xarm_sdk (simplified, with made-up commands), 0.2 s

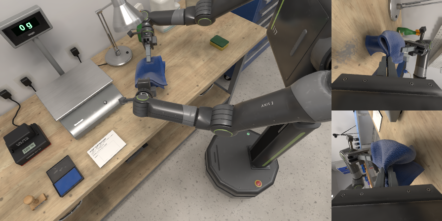R 598 -234 1044, -5 89 -45, 3 -45 -89, 7. L 594 -91 1046, 5 -88 -47, 3 -47 88, 2. Camera 444 473 1743, 8 -51 -85, -100 -2 -8
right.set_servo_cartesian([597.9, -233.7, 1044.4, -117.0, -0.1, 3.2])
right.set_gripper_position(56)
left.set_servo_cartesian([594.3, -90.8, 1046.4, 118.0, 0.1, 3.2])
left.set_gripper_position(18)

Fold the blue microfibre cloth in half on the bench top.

right.set_servo_cartesian([597.7, -233.6, 1044.9, -116.9, -0.1, 3.1])
right.set_gripper_position(32)
left.set_servo_cartesian([594.4, -90.8, 1047.5, 118.0, 0.1, 3.2])
left.set_gripper_position(1)
